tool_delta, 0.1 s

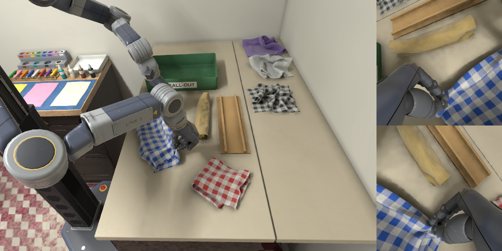R -76 591 516, -42 91 -3, 84 41 35, 0, tips 14 40 125, 24 50 126, 6 51 125, -10 43 56, -22 42 51. L -149 582 697, -34 92 -22, -90 -38 -20, 0, tips 15 -40 125, 23 -46 124, 7 -52 126, -10 -43 56, -22 -42 50. Base. Camera 641, -5 70 72, 100 7 0

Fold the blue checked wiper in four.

R499513503502500500500t504520493i497490496m500492496r499499500l500500501 L499484505497501499500t501481493i498506497m498510496r500500500l500500500 B500500500
